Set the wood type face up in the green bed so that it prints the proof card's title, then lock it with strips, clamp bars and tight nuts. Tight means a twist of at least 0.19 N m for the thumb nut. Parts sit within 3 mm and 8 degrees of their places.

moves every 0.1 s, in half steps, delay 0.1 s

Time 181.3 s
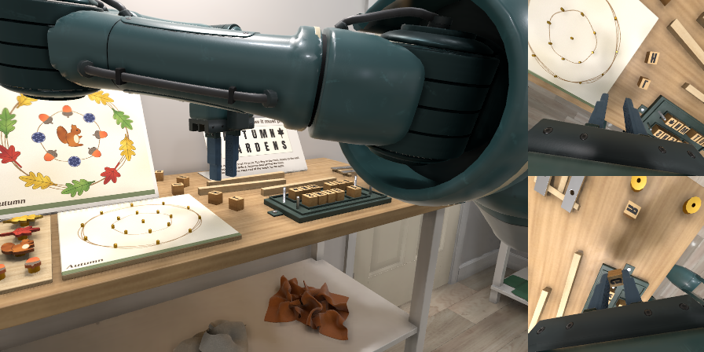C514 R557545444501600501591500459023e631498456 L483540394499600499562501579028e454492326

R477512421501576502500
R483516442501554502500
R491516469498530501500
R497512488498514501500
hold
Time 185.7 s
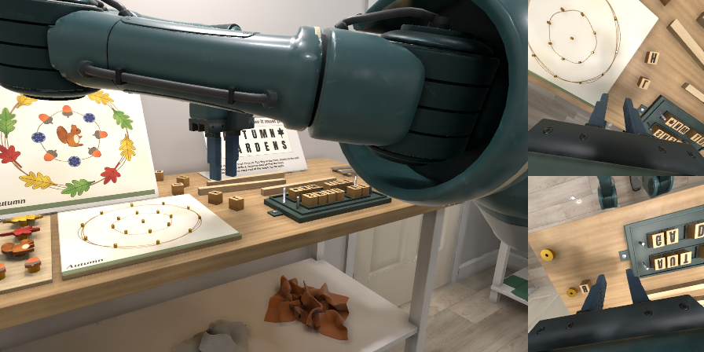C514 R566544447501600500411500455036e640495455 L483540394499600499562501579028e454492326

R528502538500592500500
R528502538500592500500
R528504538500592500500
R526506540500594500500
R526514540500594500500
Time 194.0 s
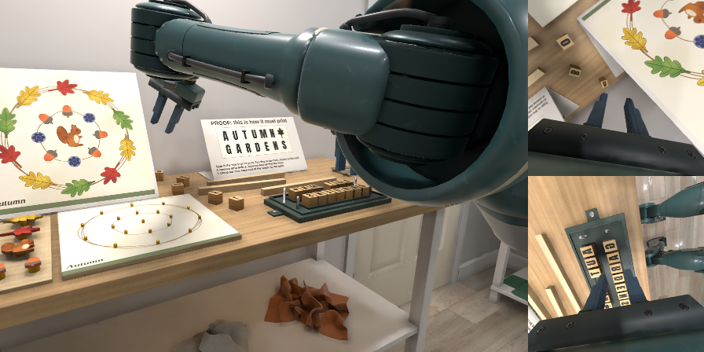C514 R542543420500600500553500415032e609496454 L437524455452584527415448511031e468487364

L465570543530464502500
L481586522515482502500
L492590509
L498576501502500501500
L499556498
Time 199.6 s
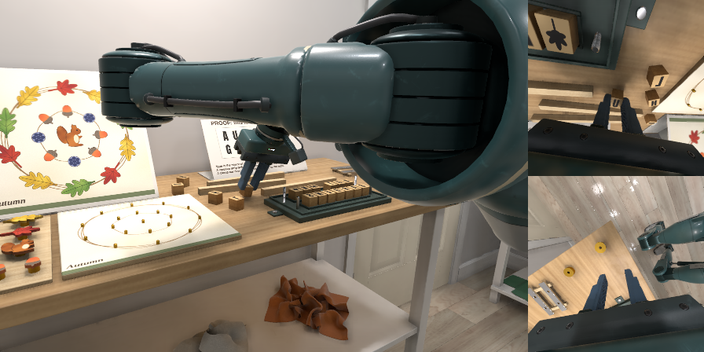C514 R593540443501600500525500403032e667499446 L491554428465589529415483449019e461501355

L498510501
L498508501
L500500500
hold
hold
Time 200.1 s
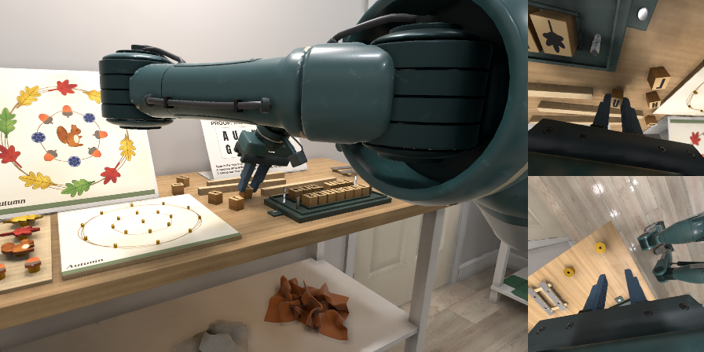C514 R593540443501600500525500403032e667499446 L491555428465589529415483449019e461502355

hold
hold
hold
L500500500500500500515
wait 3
L500496500499498498500
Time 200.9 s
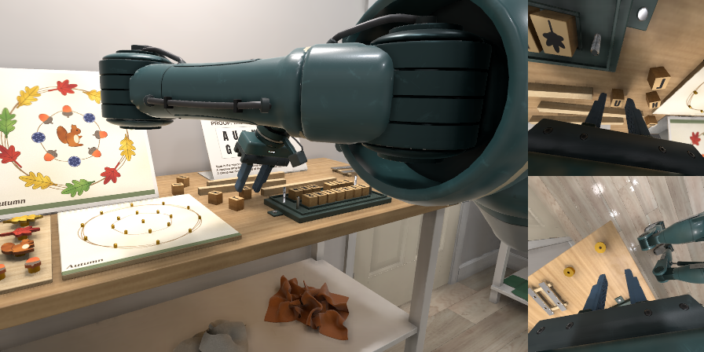C514 R593540443501600500525500403032e667499446 L491555428465589529415483449034e461502355

L500480500500490494500
L500464500503478489500
L500468500508454477500
L500482500510428464503
L500494500507414459500
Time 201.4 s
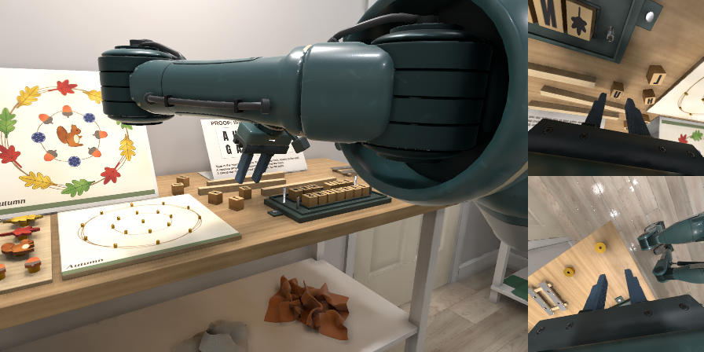C514 R593540443501600500525500403032e667499446 L491549428469592525425492435034e461501356

L500498500504412462500
L502502499503410466500
L502504499499408469500e504508507
L502506499494408471500
L501506502492412473500
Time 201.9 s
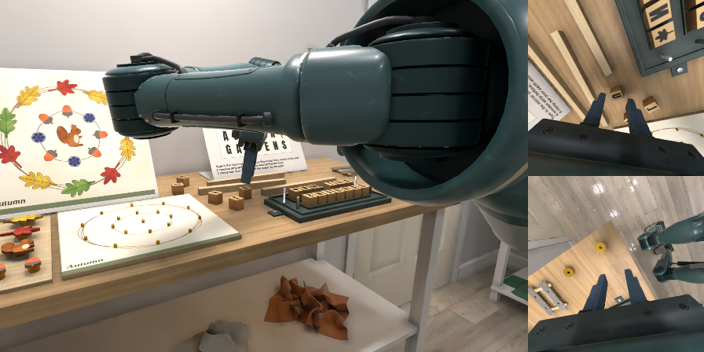C514 R593540443501600500525500403032e667499446 L491549428485598512488510401037e462505357

L501512502493428481500
L502514499492450488500
L502512499494474493500
hold
hold
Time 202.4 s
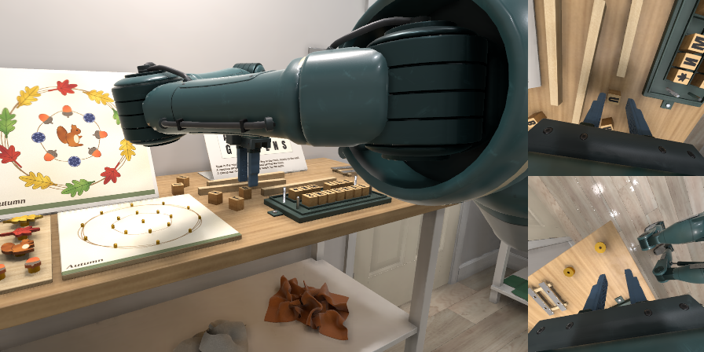C514 R593540443501600500525500403032e667499446 L492551429500600499552499414037e464507360

hold
L494502500502500501500
L490506501
L492518500501500502500
L498526501
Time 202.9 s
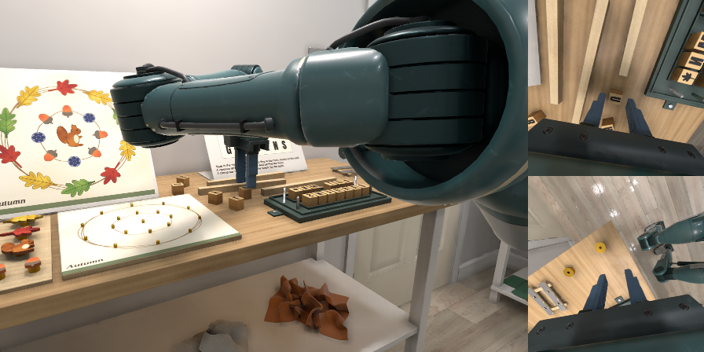C514 R593540443501600500525500403032e667499446 L491552429499600500552500415037e464507359

L500526500
L500520500500500500463
L500510500
hold
hold
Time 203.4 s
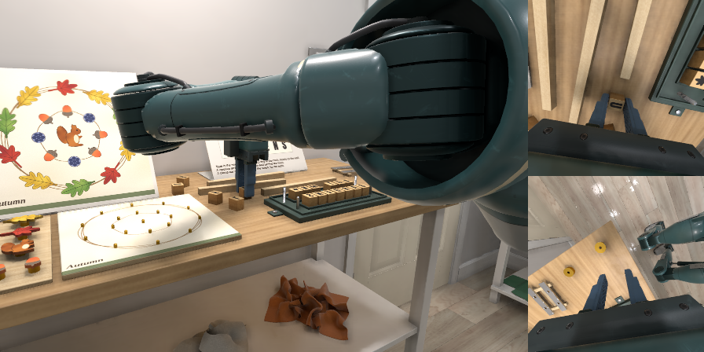C514 R593540443501600500525500403032e667499446 L490557429499600500552500415024e464510359

hold
hold
L500496500
L500476500
L502456499500504500500
L515444500500528500500
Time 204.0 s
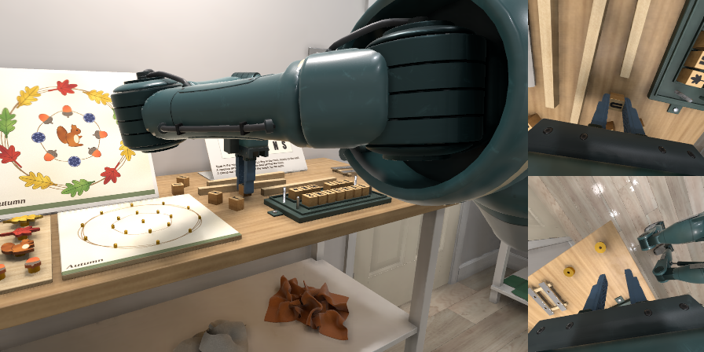C514 R593540443501600500525500403032e667499446 L490554429499600500552501415023e464509359

L527446501500556500500
L535462500499576498500
L539482499499588498500
L543494498500592500500
L543496498500594500500
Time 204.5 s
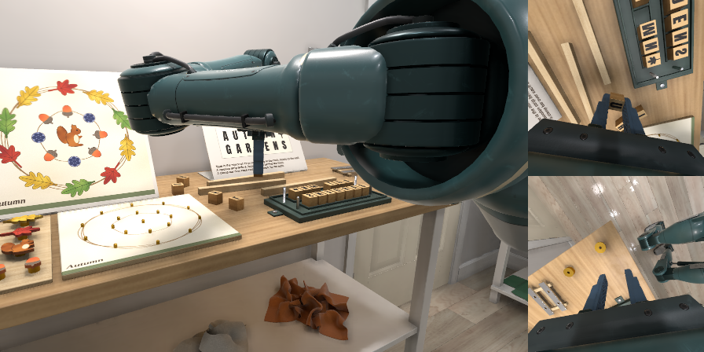C514 R593540443501600500525500403032e667499446 L498544428499600500494500400023e465504362

L543498498500594500500
L541500499499592498500
L541502499499592498500
L543500498499594498500
L543500498500594500500
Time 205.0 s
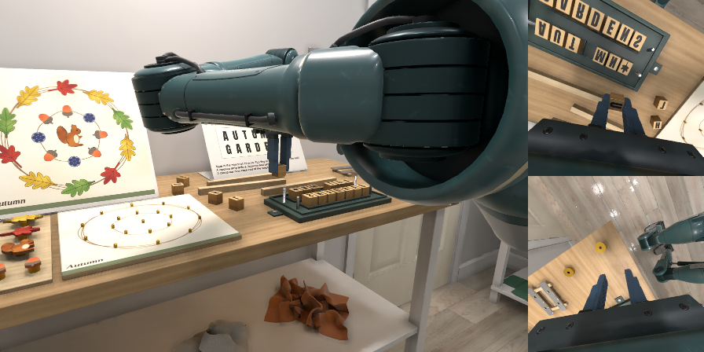C514 R593540443501600500525500403032e667499446 L508544428500600500426500432023e468504366

L543500498500594500500
L541500499500592500500
L541500499499592498500
L543502498499594498500
L543504498500594500500
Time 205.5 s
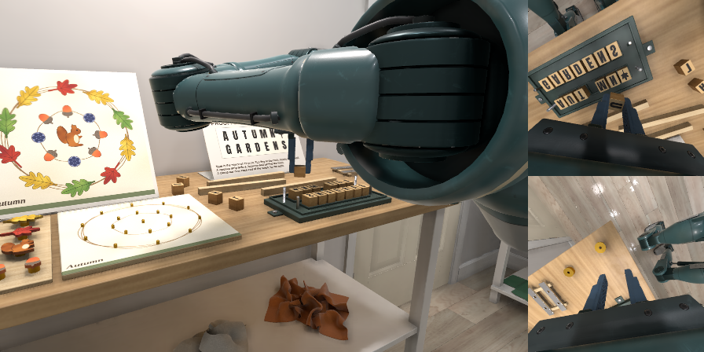C514 R593540443501600500525500403032e667499446 L521544427500600499402500520023e472504371

L543506498500594500500
L539508499499588498500
L531512499499570498500
L521514500502548499500
L510510499502524499500
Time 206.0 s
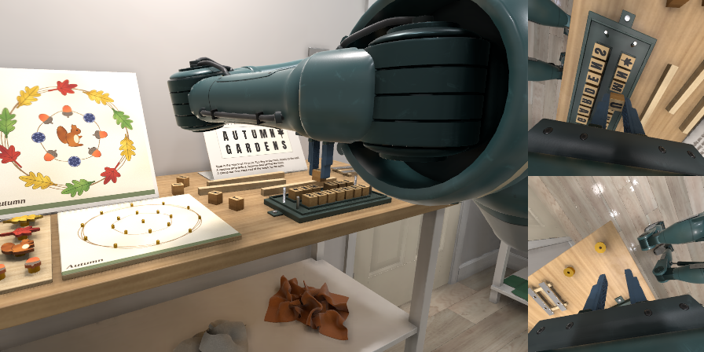C514 R593540443501600500525500403032e667499446 L530547426500600499442501581023e476504376

L504504499500508500500
hold
hold
L502502501500500500500
L505504503499502498500
L504514501500502492500
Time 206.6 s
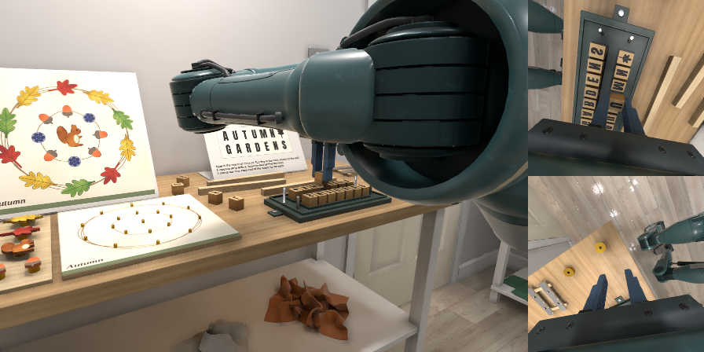C514 R593540443501600500525500403032e667499446 L531548426500600499448501585023e477505376

L502524499498500486500
L500526500499500488500
L502522499
L498512501
L494506502
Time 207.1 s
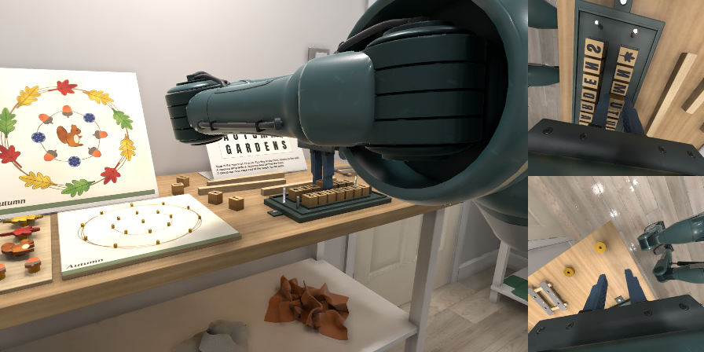C514 R593540443501600500525500403032e667499446 L532553427507600498449505586023e476509375

L492502502
L492504502499500502500
L499506502501498510500
L502508501504498515500
L502506501505500511500
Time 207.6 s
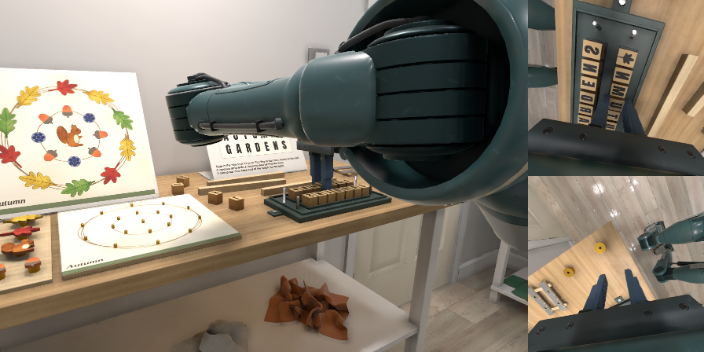C514 R593540443501600500525500403032e667499446 L532554427505600497448505585023e476509375

hold
hold
L500500500500500500515
L500500500500500500509
hold
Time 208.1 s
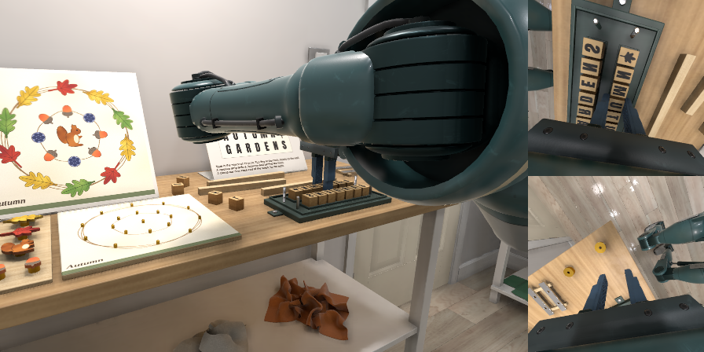C514 R593540443501600500525500403032e667499446 L532554427500600500448500585029e477509376

hold
L500490500
L498470501
L477460507
L442464517498500501500
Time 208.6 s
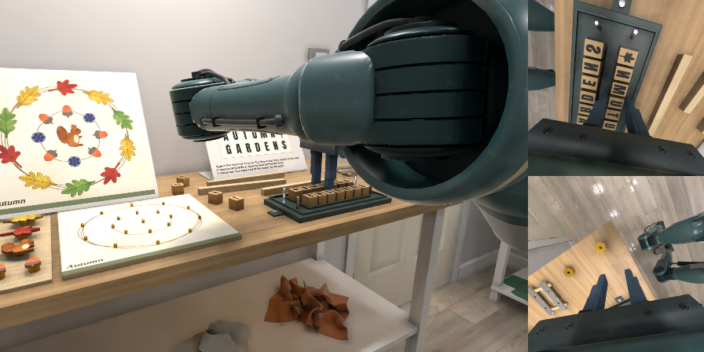C514 R593540443501600500525500403032e667499446 L532553427500600500448500585032e477507376

L413478523
L399492527
L403508524
L415522522501498502500
L440530515
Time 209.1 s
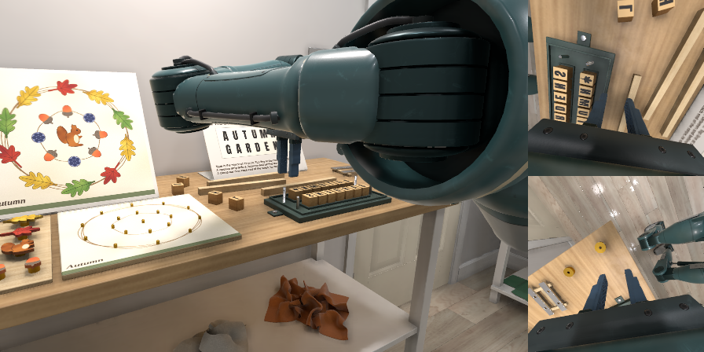C514 R593540443501600500525500403032e667499446 L511547433500600499448501585032e471504370

L467530507
L487522504
hold
hold
hold
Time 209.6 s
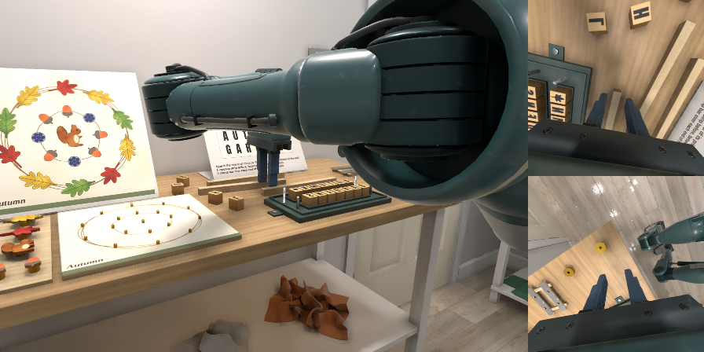C514 R593540443501600500525500403032e667499446 L502553435499600499447500585032e470507368

L502512499
L502524499
L502526499500498500500
L500516500
hold
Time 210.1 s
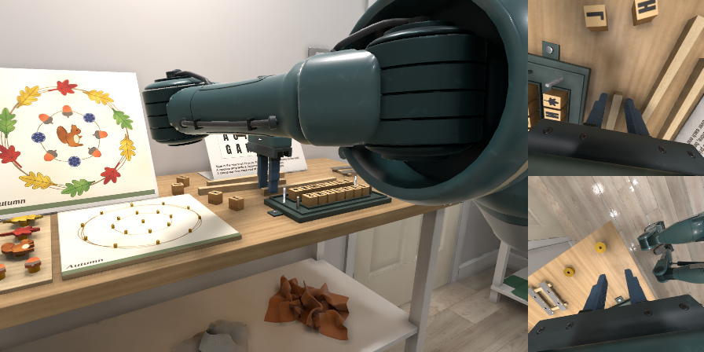C514 R593540443501600500525500403032e667499446 L503557435499600499447500585032e470508368

L500502500
L500500500500500500468
hold
hold
hold
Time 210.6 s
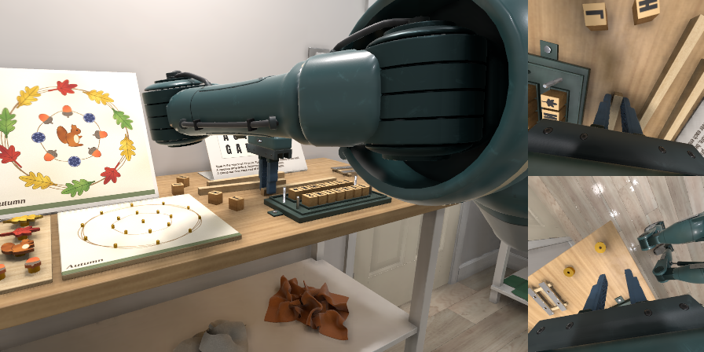C514 R593540443501600500525500403032e667499446 L503558435499600499447500585019e470509368

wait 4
L500496500
L502468499
L504442493
L513442465502502499500
L523462435501502498500
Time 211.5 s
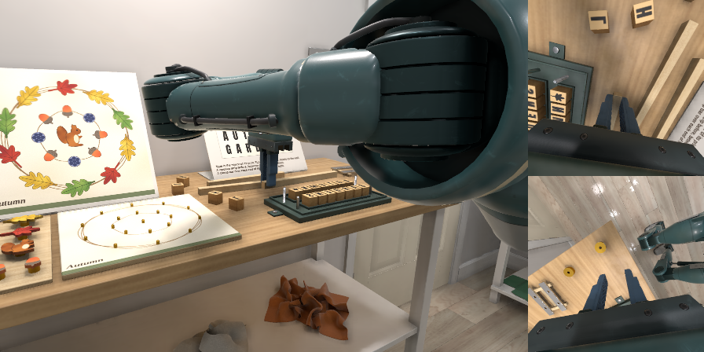C514 R593540443501600500525500403032e667499446 L503551435499600499447500585014e470506368

L526486424
L524504433499502498500
L516508460
L506504486
hold
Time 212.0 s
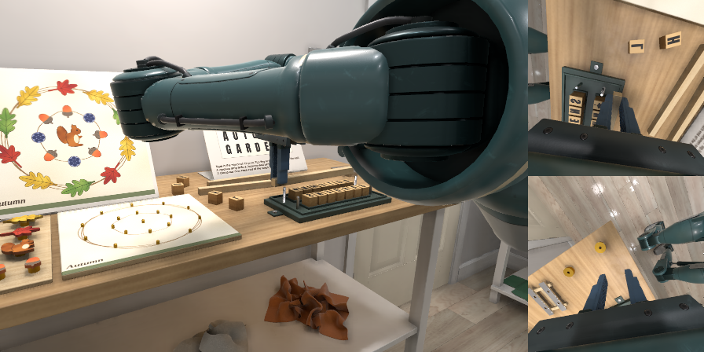C514 R593540443501600500525500403032e667499446 L508548419500600500448500586014e464506359

hold
L500514500498500494500
L502526499499500490500
L502528499497500490500
L502522499498500494500
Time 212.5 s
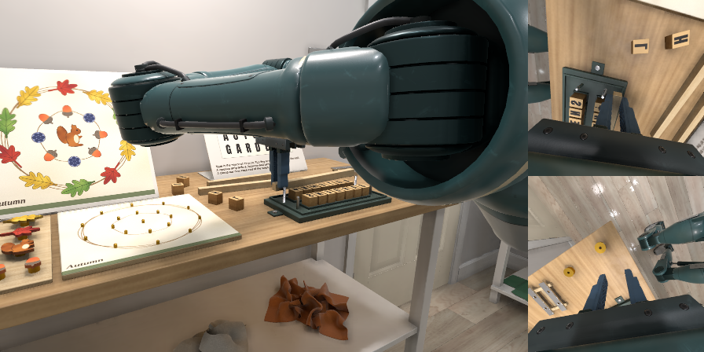C514 R593540443501600500525500403032e667499446 L509551419504600499448503585014e463508358

L498514501
L494506500
L492502500
L494502502
L498502501502500506500
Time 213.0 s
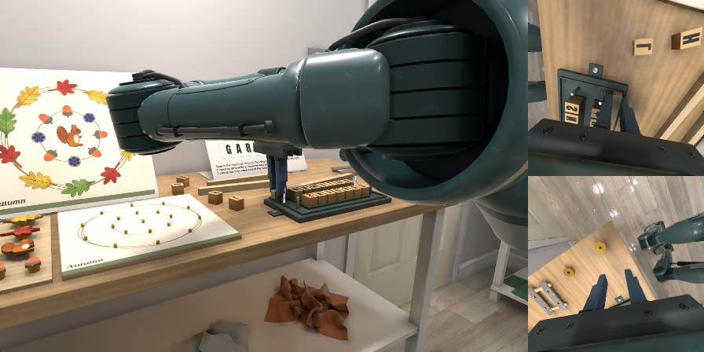C514 R593540443501600500525500403032e667499446 L508554419507600498448505585014e463510357

L502504499505498511500
L502506499503498512500
L502504499498500509500
hold
hold
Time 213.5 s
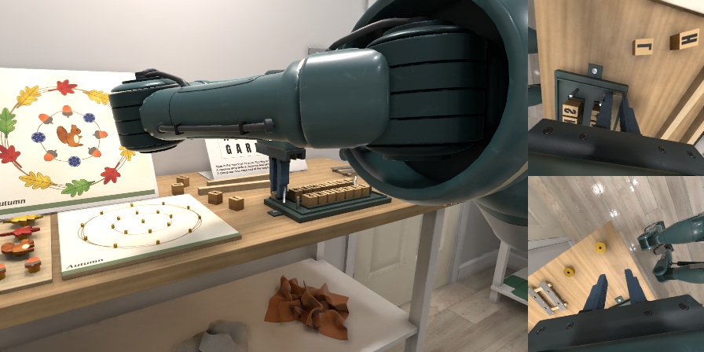C514 R593540443501600500525500403032e667499446 L508555418500600500448500585014e464509359

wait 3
L500502500
hold
hold
L500502500500500500514
L500502500500500500504
L500502500
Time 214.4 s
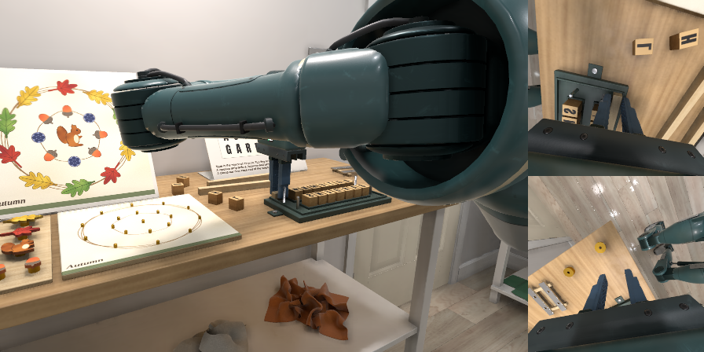C514 R593540443501600500525500403032e667499446 L508555418499600499448500585019e464509359

hold
L500488500
L500468500
L487462506500500500513
L464474512500502500500
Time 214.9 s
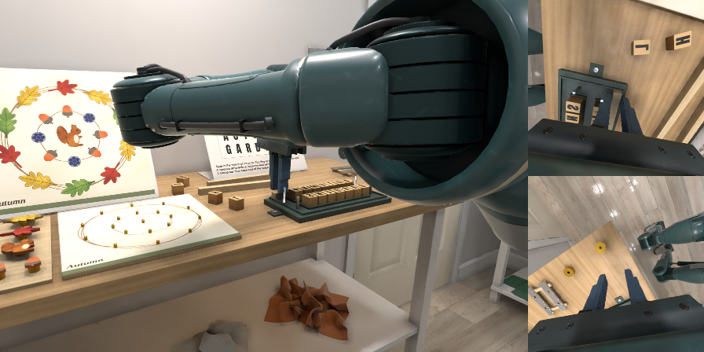C514 R593540443501600500525500403032e667499446 L508551418499600499448500585018e464508359

L434488523500504500500
L407496533500508500500
L393500539500508500500
L386502539500508500500
L392506537500508500500
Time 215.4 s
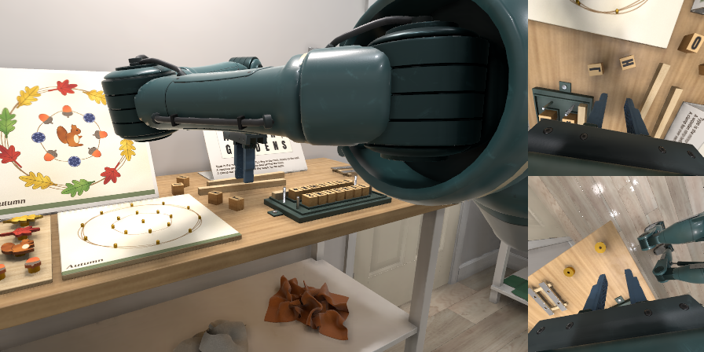C514 R593540443501600500525500403032e667499446 L487549427500600499452501588031e462505357

L402512534500508500500
L425518528
L455524517
L481522507502502501500
L492512502
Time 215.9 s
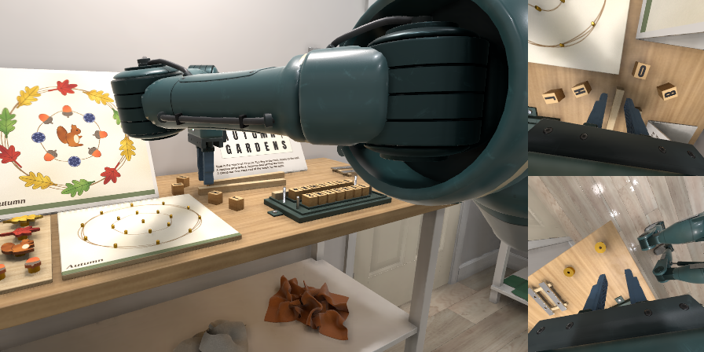C514 R593540443501600500525500403032e667499446 L467552434500600499456501590031e464505360

L498502501
L501500502500500500500
hold
hold
L500512500
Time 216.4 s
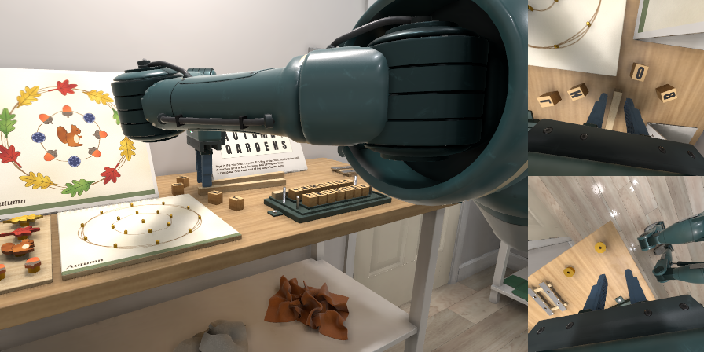C514 R593540443501600500525500403032e667499446 L467553434500600500457500590031e464506360

L499522502
L498524501
L500516500500502500469
L500508500
L500502500500500500500
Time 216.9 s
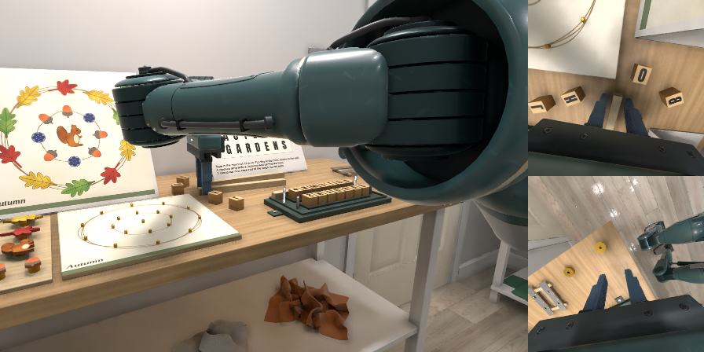C514 R593540443501600500525500403032e667499446 L467558435500600500458500591025e464508360

hold
hold
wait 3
L500496500
L500478500
L502454499
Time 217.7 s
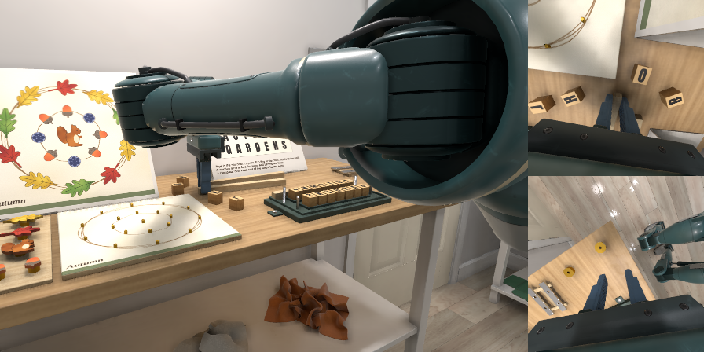C514 R593540443501600500525500403032e667499446 L467558435500600500457500590014e464508360

L513432494
L529426485500498500500
L560444470500496500500
L593472455499494498500
L609492444499492498500
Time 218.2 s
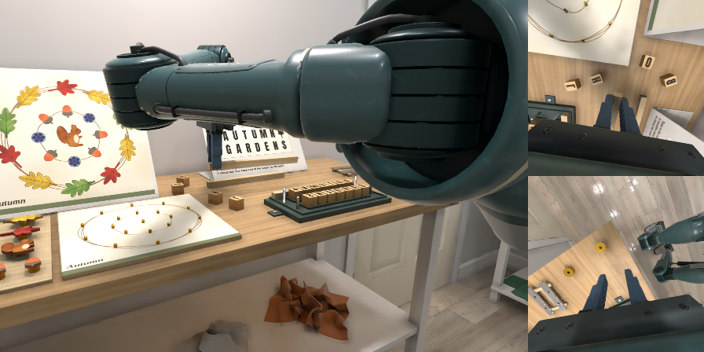C514 R593540443501600500525500403032e667499446 L476542430499600500456499590014e463502358

L614498440499492498500
L614500440499494498500
L613504443499494498500
L602514450499494498500e505502509
L584524459499494498500
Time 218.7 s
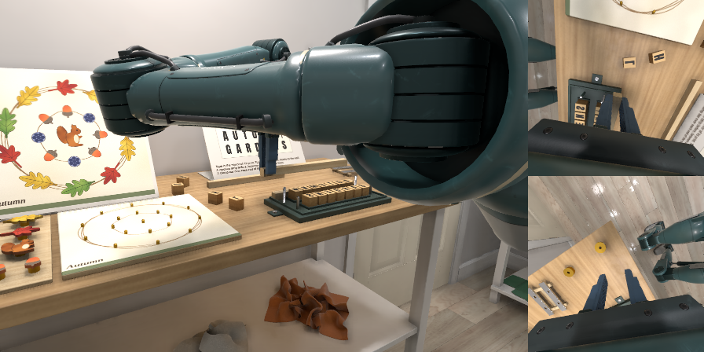C514 R593540443501600500525500403032e667499446 L505542414500600501450499587014e461503354

L553528474
L526528488
L509518495
hold
hold
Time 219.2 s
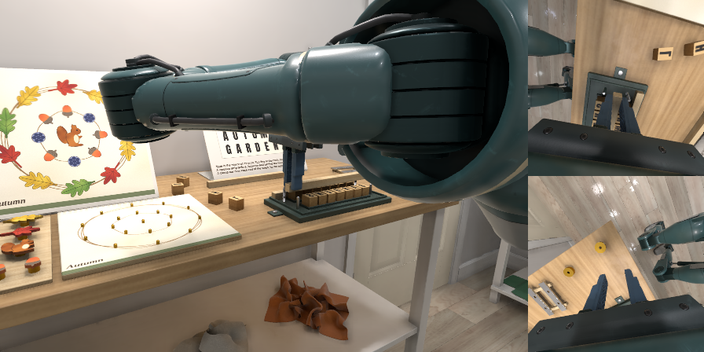C514 R593540443501600500525500403032e667498446 L515548409501600500448500586014e462505356

hold
hold
hold
L498498501
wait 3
L502514499500498494500
L502528499499498488500
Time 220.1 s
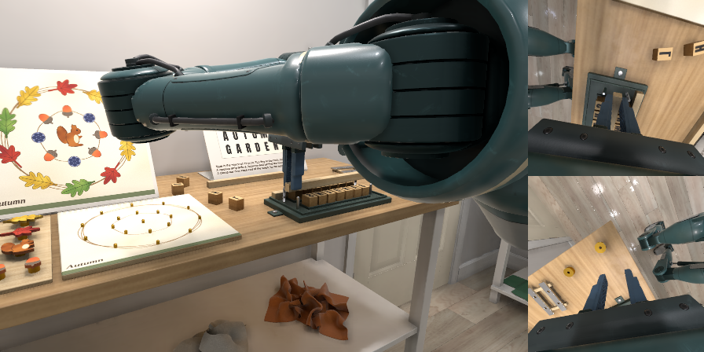C514 R593540443501600500525500403032e667498446 L514548409501600500448500586014e462505356

L500532500497498488500
L500524500498500492500
L500514500
L496506501
L494502502
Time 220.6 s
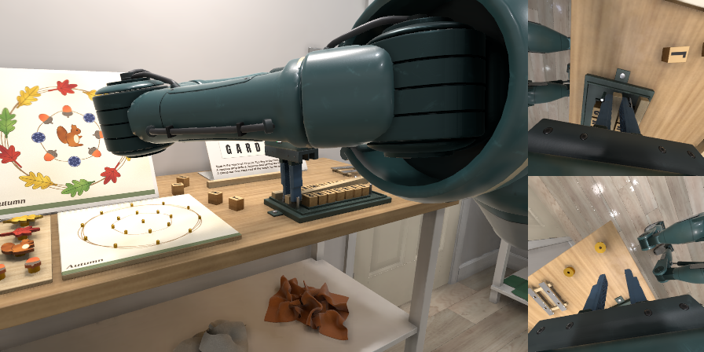C514 R593540443501600500525500403032e667498446 L515554409508600498448506585014e461510353

L494500502
L498502501502500506500
L502504499505500511500
L504506499503500512500
L504508499498500509500
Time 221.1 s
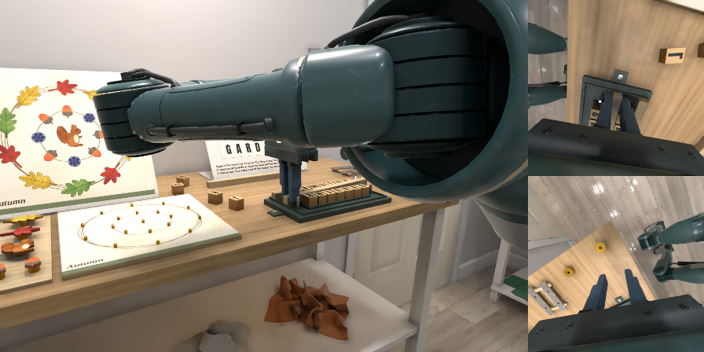C514 R593540443501600500525500403032e667498446 L514554409506600500448503585014e461509354

hold
hold
hold
L504494499499500496500
L504484499
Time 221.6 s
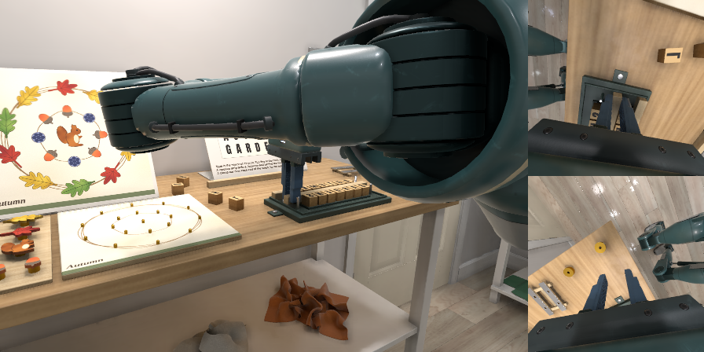C514 R593540443501600500525500403032e667498446 L514554409500600500447500585014e462509355

L500482500501500498500
hold
hold
hold
L502500499498500494500
L502502499497500488500
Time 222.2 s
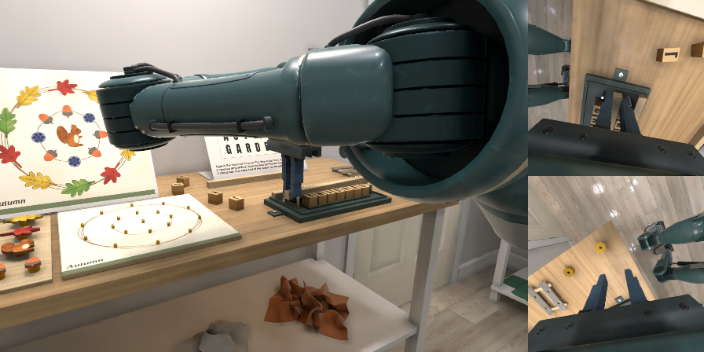C514 R593540443501600500525500403032e667498446 L514552409502600501447500585014e461508355

L501512498497500488500
L501518498
L498514501499500496500
L494506502499500498500
L492502502
